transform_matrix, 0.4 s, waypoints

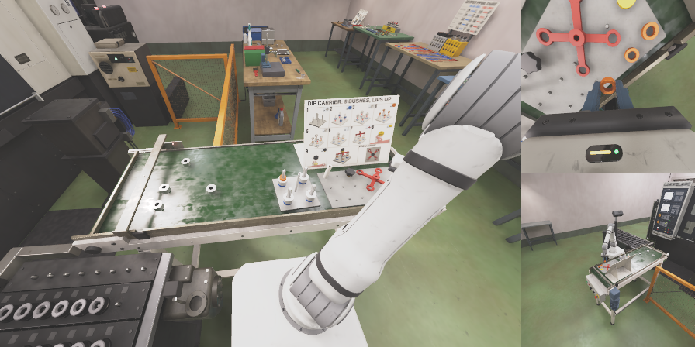R 351 -396 81, -1 1 -100, -62 -78 0, 25. Base. Head -6 48. Camera 2 140 597, 66 -7 -74, -10 -100 0
matrix: 0.784 -0.621 -0.007 0.351 -0.621 -0.784 0.007 -0.396 -0.009 -0.001 -1.000 0.081; gripper: 0.025
base: 0.000 0.000 0.000
head: -0.099 0.839

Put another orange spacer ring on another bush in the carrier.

matrix: 0.878 -0.478 -0.005 0.355 -0.478 -0.878 0.002 -0.234 -0.006 0.001 -1.000 0.113; gripper: 0.000
